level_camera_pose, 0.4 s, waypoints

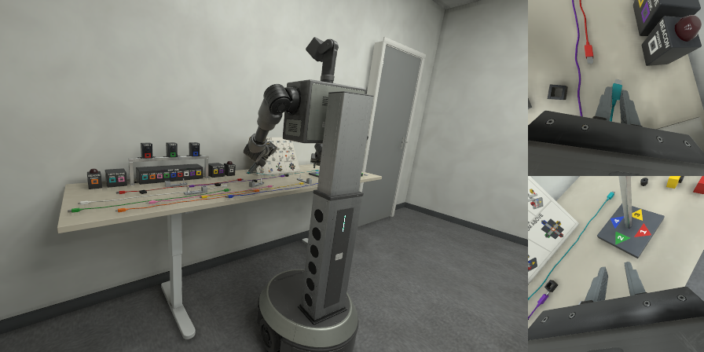R 403 329 1748, 11 70 71, 98 4 -19, 31. L -68 380 1692, -59 80 -8, -25 -9 96, 16. Base. Camera 429, 1 23 97, 100 -6 0
R601582687511570571598504481031 L483595673441580492475491596016 B500500500

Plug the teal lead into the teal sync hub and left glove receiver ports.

R595583688512571570598505479031 L458577655442580516490473596000
